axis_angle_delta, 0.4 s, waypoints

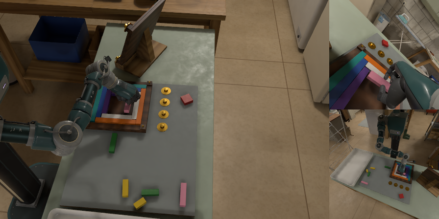R 485 239 60, 0 -7 -100, 100 5 -1, 9, tips 18 30 107, 18 62 108, 7 45 63, -10 43 56, -22 42 51. Base. Camera 736 -572 1144, -7 59 -81, 99 11 -1

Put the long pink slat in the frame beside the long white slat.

position: 0.3 0.2 -1.6; rotation: 0.96 0.12 0.24 4.6; gripper: 0.0; thumb: 0.0 0.8 -0.4; index: 0.2 -1.0 -0.5; middle: 0.0 -0.1 0.1; ring: 0.0 -0.1 0.1; little: 0.1 -0.1 0.1
base: 0.0 0.0 0.0
